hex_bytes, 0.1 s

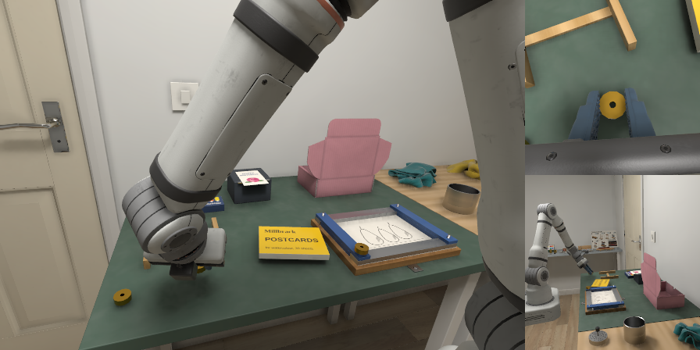R -103 325 396, 0 79 61, 100 0 1, 25. Camera 376, 1 35 94, 100 -4 0

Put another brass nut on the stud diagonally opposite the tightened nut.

8AF8F68387A97FF859FFF
